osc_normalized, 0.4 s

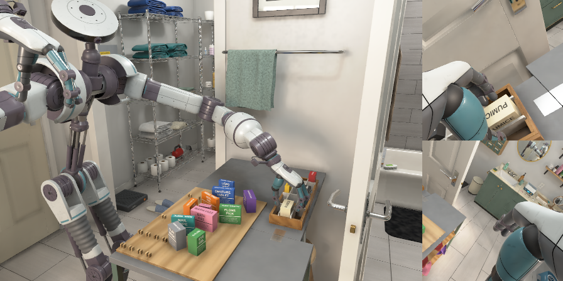R 406 -563 1390, 0 0 -100, 100 0 0, 119, tips 21 -14 152, 30 130 154, 6 130 155. L 883 47 888, 1 0 -100, -99 15 -1, 61, tips 21 -17 153, 34 -98 154, 9 -99 154. Base. Camera 952 -1081 1490, -31 90 -29, 95 32 -1

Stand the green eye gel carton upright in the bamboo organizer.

[0.000, 0.000, 0.000, 0.000, 0.000, 0.000, -1.00, 0.000, 0.000, 0.000, 0.000, 0.000, 0.000, 0.000, 0.000, 0.000, -0.113, -0.127, 0.278, -0.001, -0.002, -0.132, -0.04, 0.000, 0.000, 0.000, 0.000, 0.000, 0.000, 0.000, 0.000, 0.000, 0.000, 0.000, 0.000]
